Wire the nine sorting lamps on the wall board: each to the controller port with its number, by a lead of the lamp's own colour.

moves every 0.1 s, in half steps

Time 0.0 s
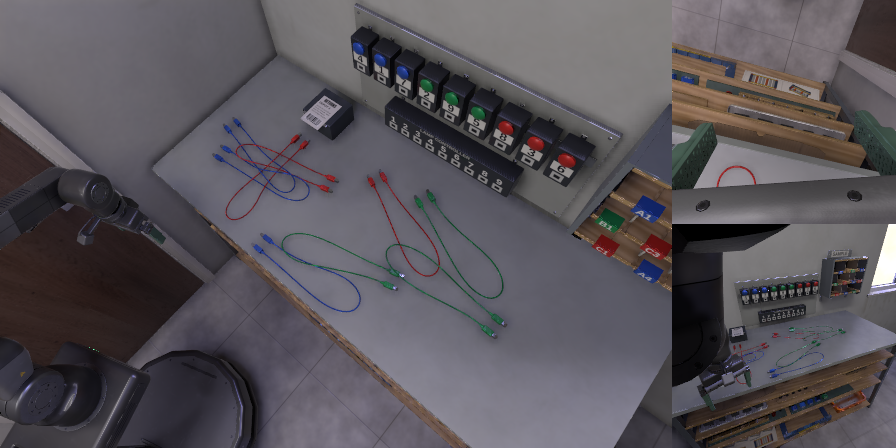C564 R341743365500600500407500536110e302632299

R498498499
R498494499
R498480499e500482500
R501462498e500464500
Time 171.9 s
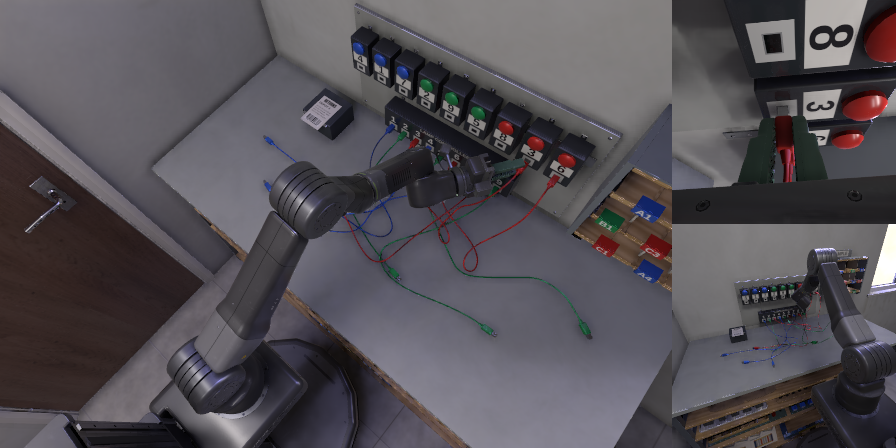C564 R578723386598500521500400500013e466658335

R513498515
R512498513
R511498512
hold
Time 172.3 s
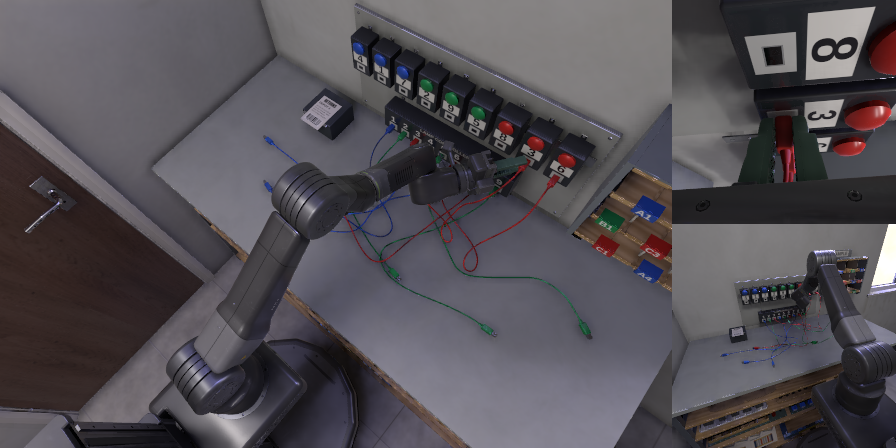C564 R580723387598500520500400500013e466659335

hold
R507498505
R504498502
R499498499
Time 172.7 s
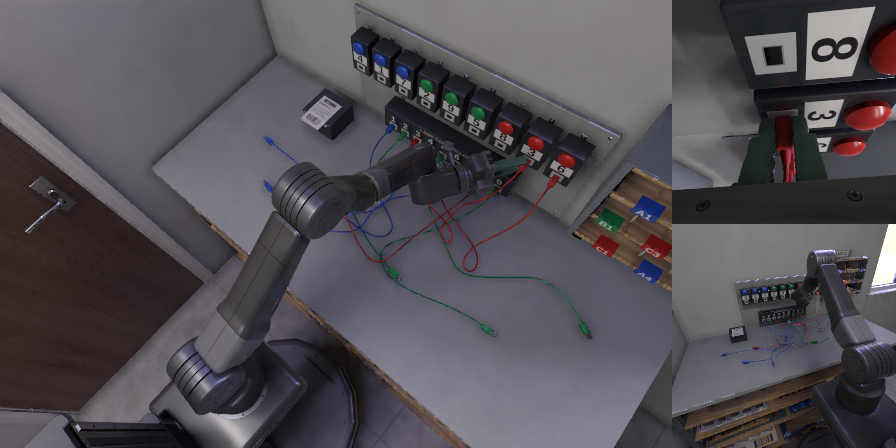C564 R580723387598500520500400500013e466659335

R497498497
R496498496
hold
hold
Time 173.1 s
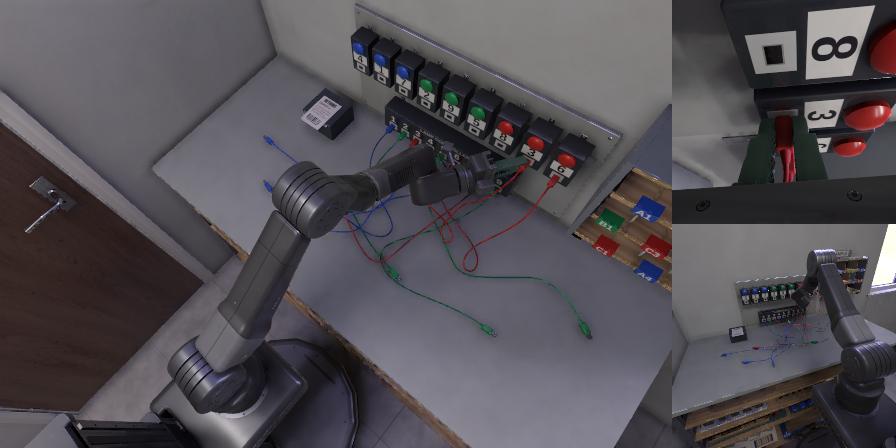C564 R580723387598500521500400500013e466658335

R497498497500500500517
hold
hold
hold
hold
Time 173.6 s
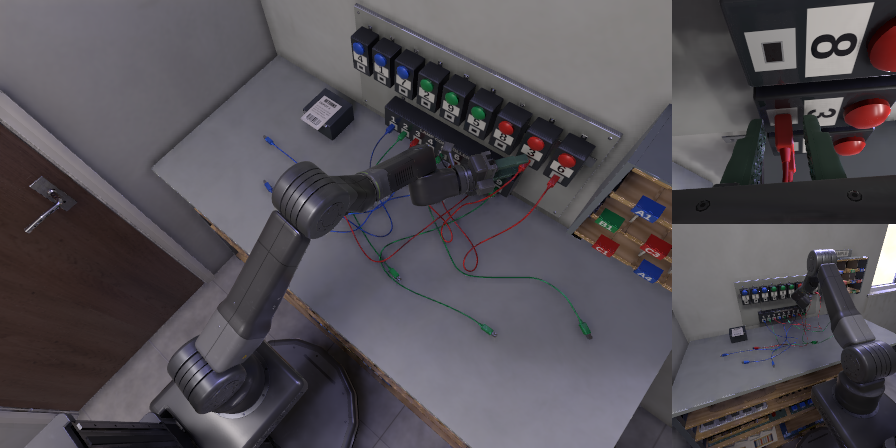C564 R580723386598500521500400500030e466658335

hold
R496500498
R473498494
R441498489
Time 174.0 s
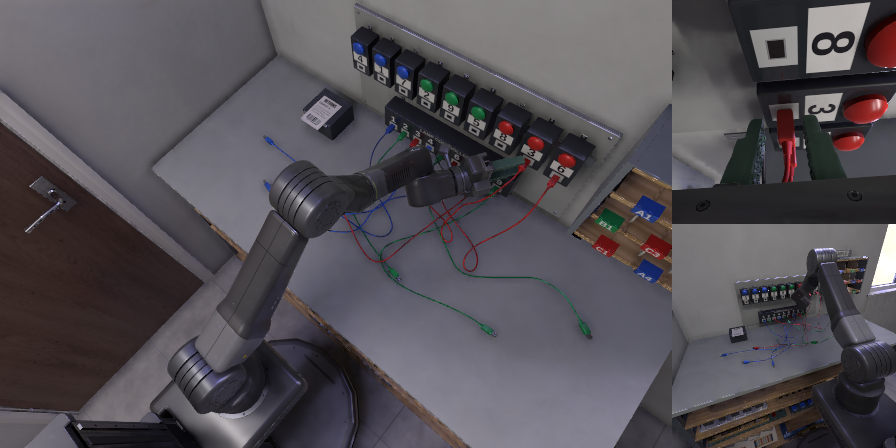C564 R576724386598500521500400500030e465657335

R410496482499500501500
R391496475496498504500
R384502479494492511500
R384514489495486521500
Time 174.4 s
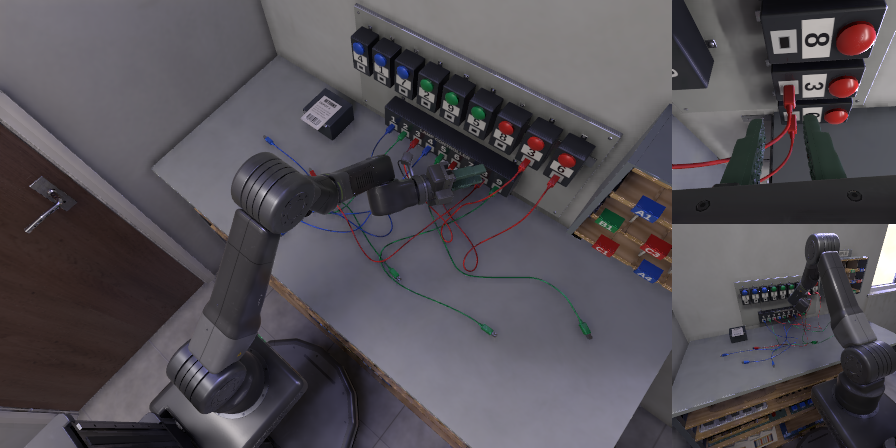C564 R552724382597507525506400503030e453646332

R382526501497482532500
R381534511502480544500
R380540520505478550500
R381542524506476548500
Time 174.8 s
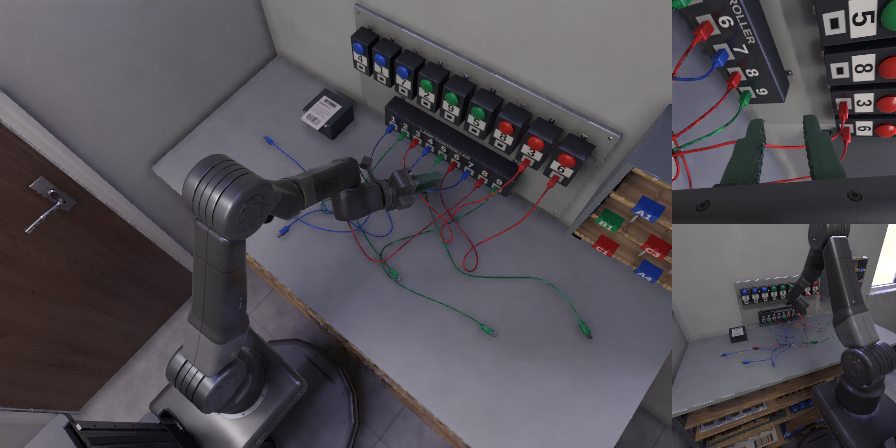C564 R527732385585535540536407505030e440634325

R380544528506476546500
R378544530506476546500
R379546534508476544500
R381546535508476544500
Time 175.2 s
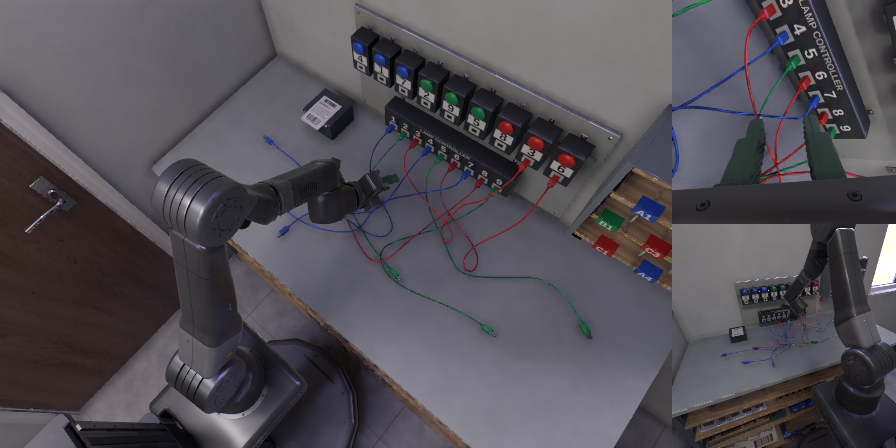C564 R501742391561557555563423509030e433629320

R379548537506476546500
R382548537506478546500
R382550540508478547500
R383552541510478550500
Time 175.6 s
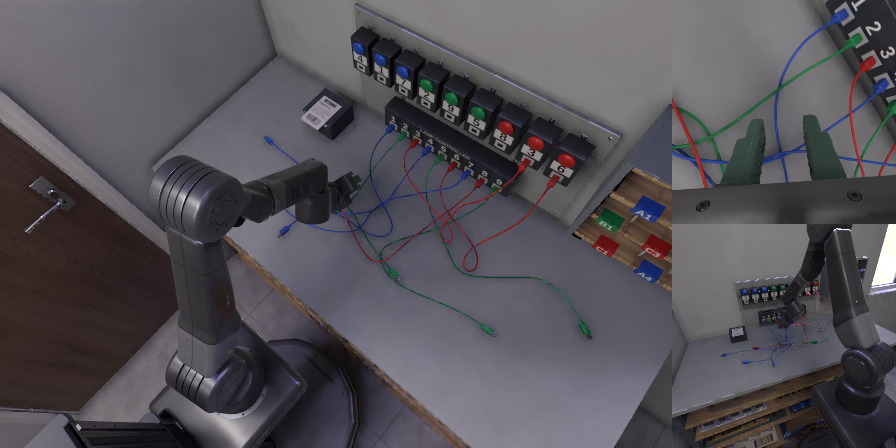C564 R475753400530570565583448518030e431629322

R388550543510480553500
R397548545512482554500
R410548544514484554500
R427542542516488550500
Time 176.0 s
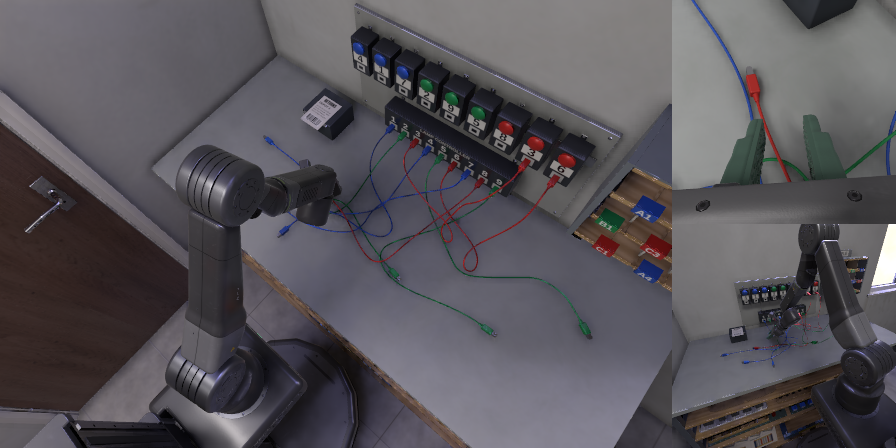C564 R454764409494568573595481525030e436636331

R450532534515492543500
R470522527514494536500
R488512516510496523500
hold
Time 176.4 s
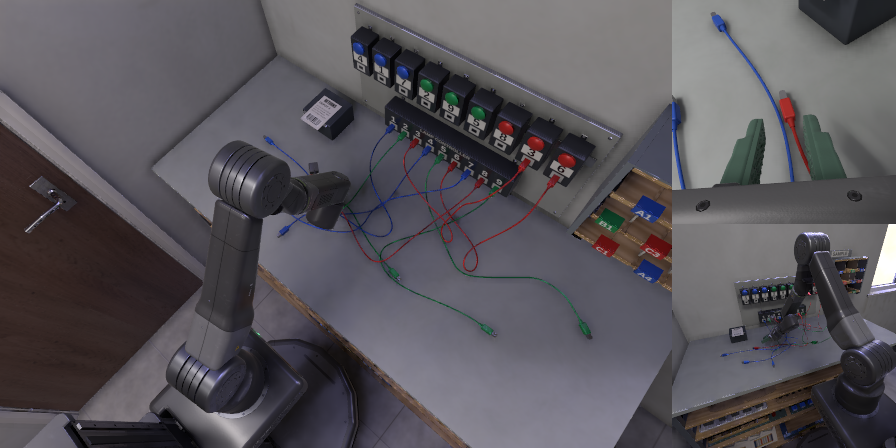C564 R448769414478559578596500528030e444645339

R499498499
hold
hold
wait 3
R501500499
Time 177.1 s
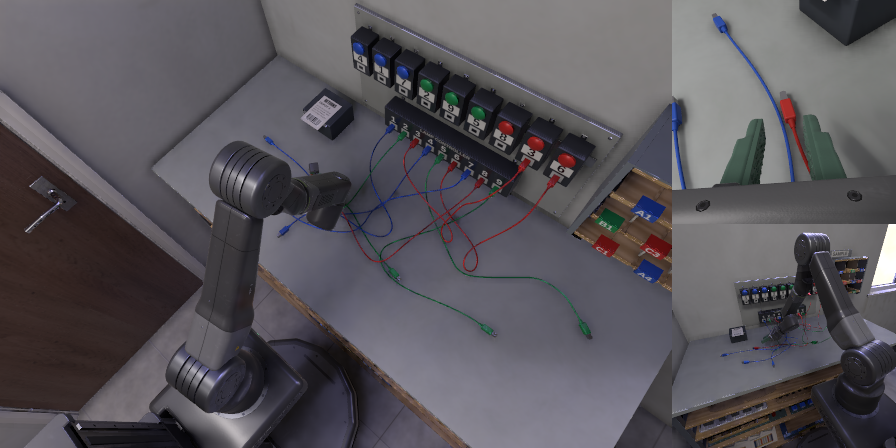C564 R448768414477559578596500528030e444646339

hold
hold
hold
R490522533500490500492
R484544566500478500500
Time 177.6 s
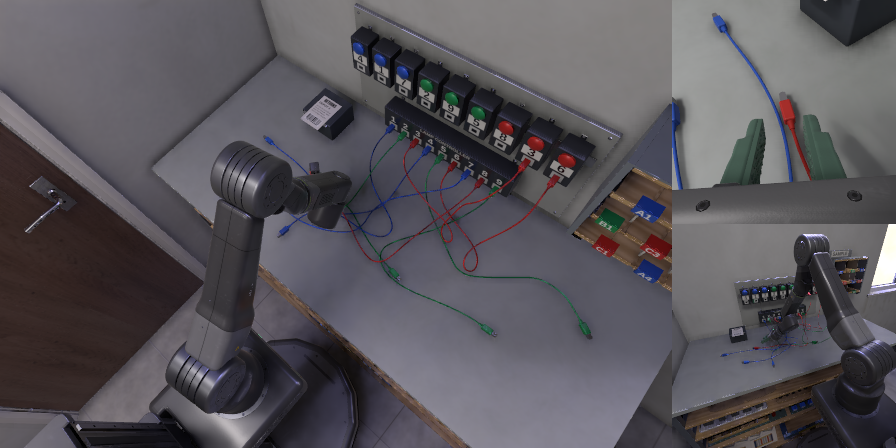C564 R448770417475559577595500531030e445648341

R484554566500474500500
R487546545500476500500
R490536522500486500500
R495526510
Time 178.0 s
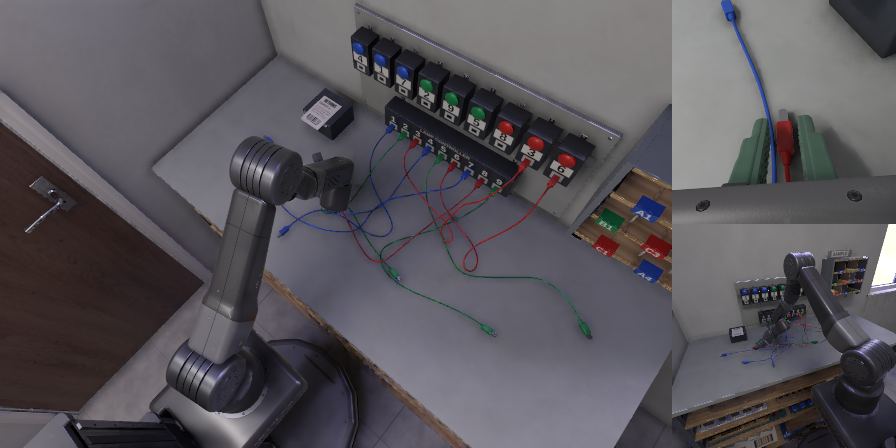C564 R445781428463559572589501546022e446660352

R500518503
R500512500
hold
R500500497
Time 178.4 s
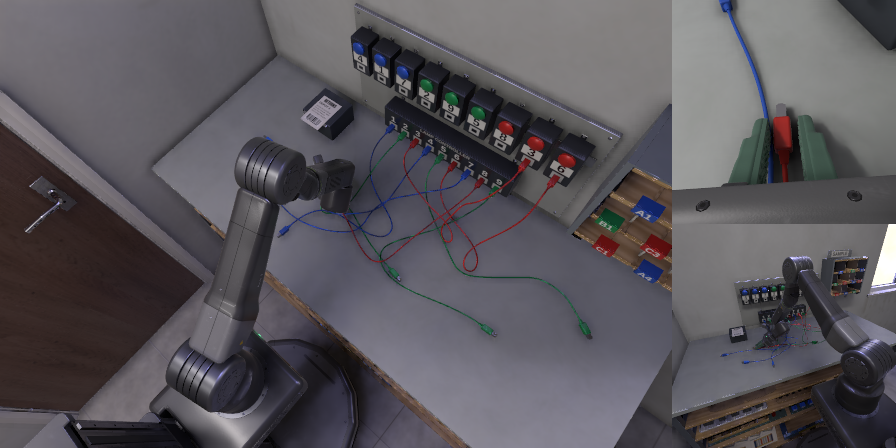C564 R445784429463559572589500546022e447663354

R500500497500500500478
hold
hold
hold
hold
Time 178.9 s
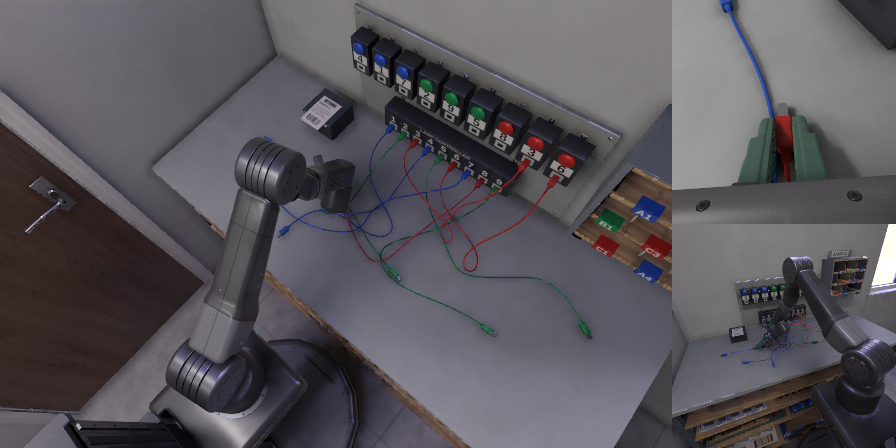C564 R445784429463559572589501546013e447663354

hold
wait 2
R501466499501500499500
R504430496503500497500
R522408485506504495500
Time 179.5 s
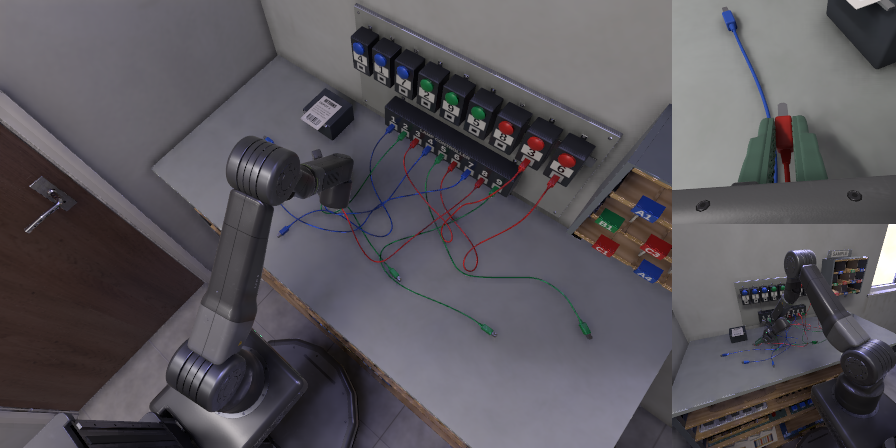C564 R446775428464558573589499546013e445658350

R547406474508510490500
R571418465504518475500
R585432460499522457500
R594440455494524452500
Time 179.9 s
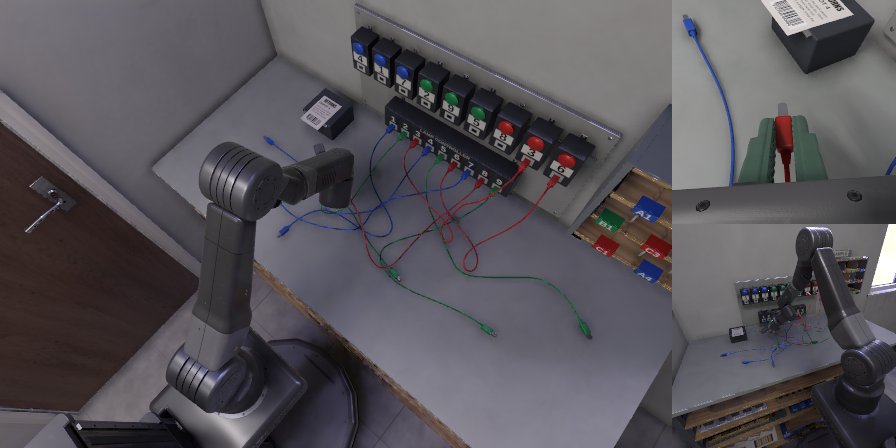C564 R462758421488562577591477533013e442642336

R603446453494526452500
R607450451495528456500
R609454447495528459500
R609456447494528457500
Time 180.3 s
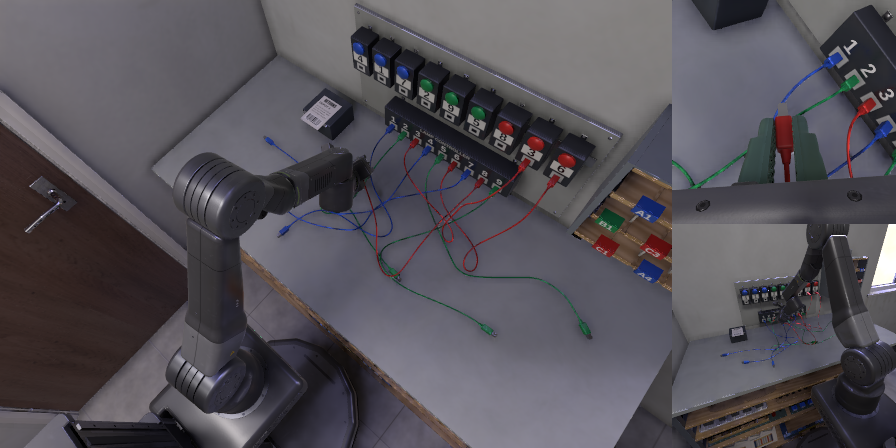C564 R486747410524564573584449517013e438633325

R612458447492528459500
R613460449492528461500
R614460450493528460500
R613460452493528460500
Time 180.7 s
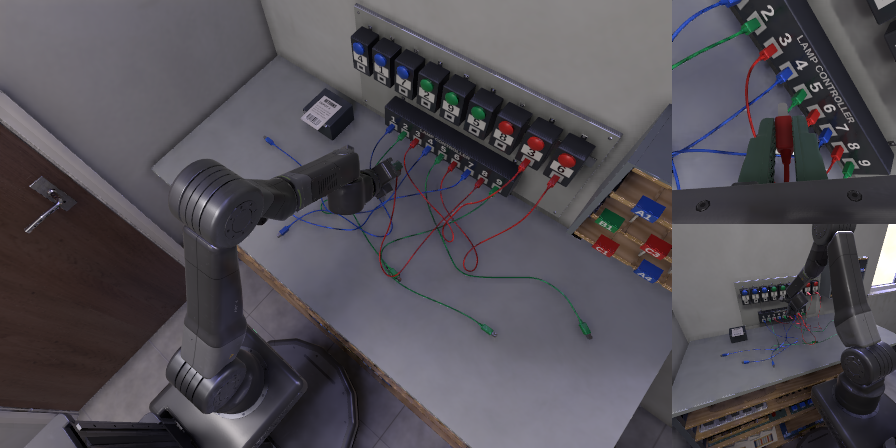C564 R511738399555556562568427505013e438631321

R614460453492528459500
R615462457491530457500
R617462462491530457500
R615464469491530454500
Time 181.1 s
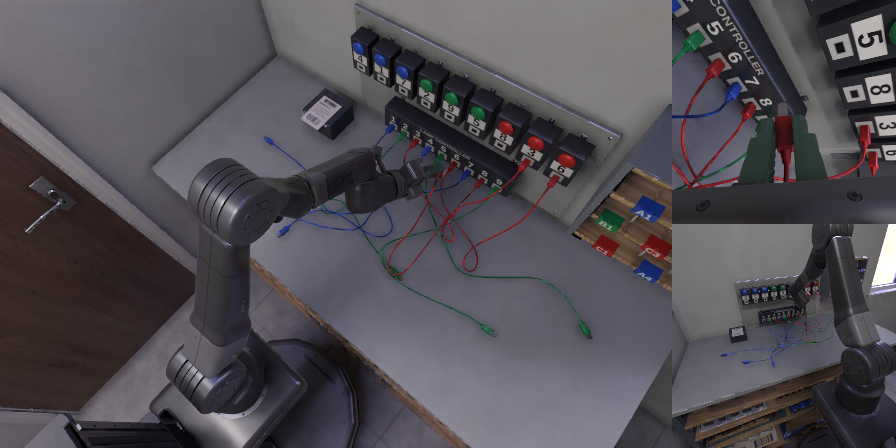C564 R536730390581538544543410498013e443634323

R613464479491530451500
R599470496492528453500
R583476508492524456500
R559484517495520462500
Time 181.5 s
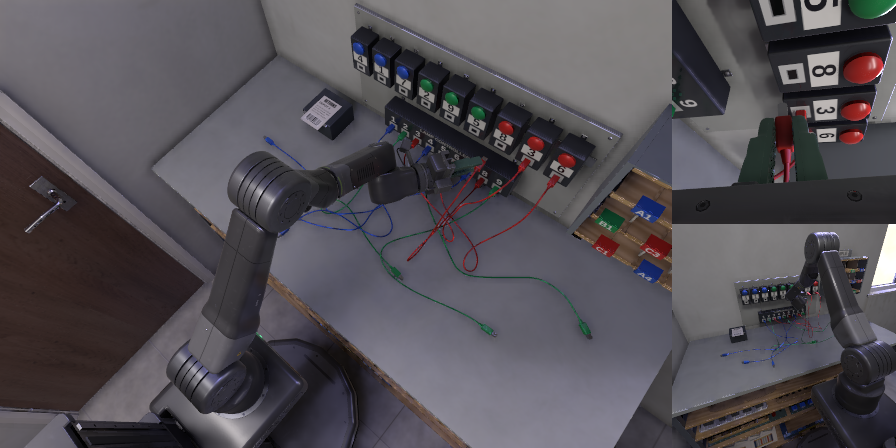C564 R556724390596510525511401499013e452645332

R537490520497514470500
R518496514498508483500
hold
hold
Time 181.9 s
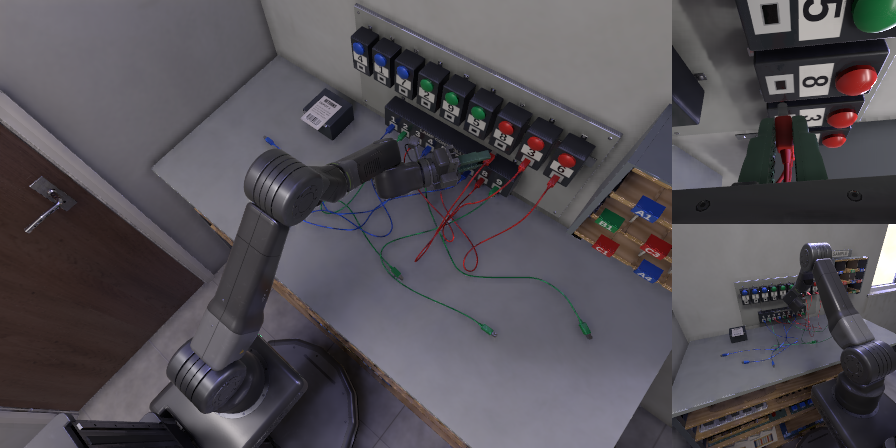C564 R560723392598500520500400499013e456653338

hold
hold
hold
R509498510
R519498521501498499500
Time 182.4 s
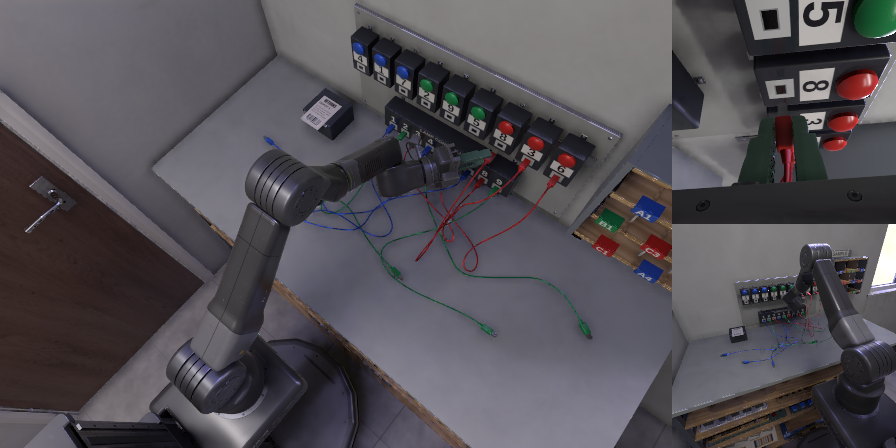C564 R562723394598500520500400499013e456653339

R517500519
R511498512
R509498510
R511498512
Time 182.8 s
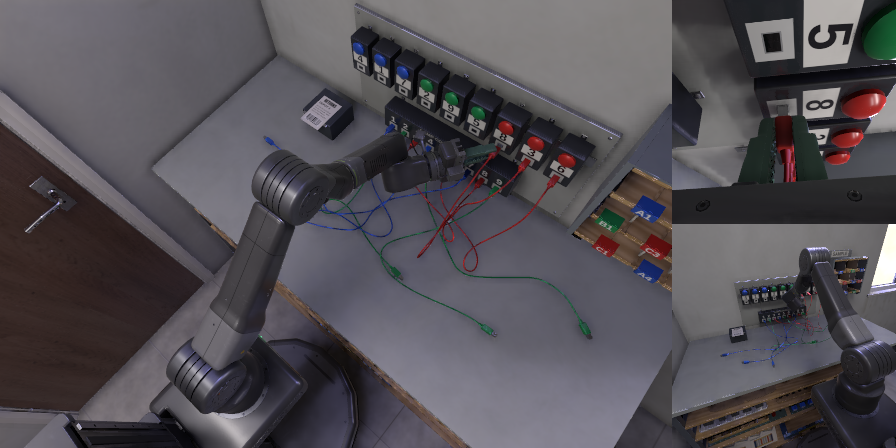C564 R565723397598499521499400499013e458656340

R512498513
R513498515
R513498515
R511498512
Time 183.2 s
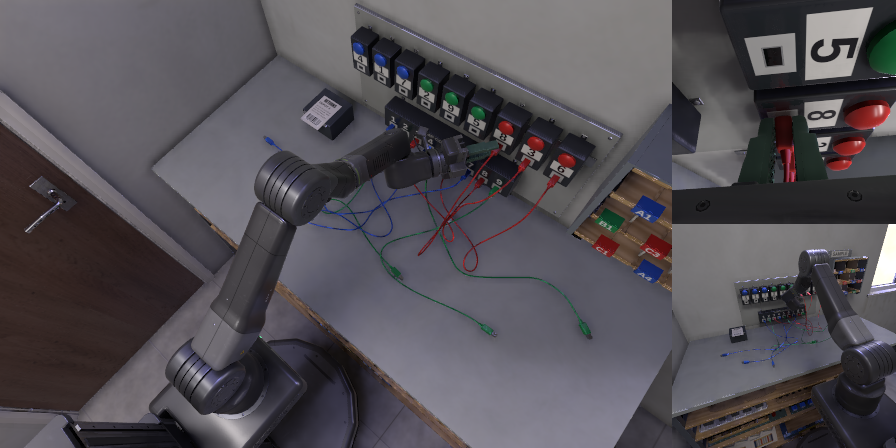C564 R566723399598499520500400499013e459658341

R509498510
hold
R507498507
R503498503
R499498499
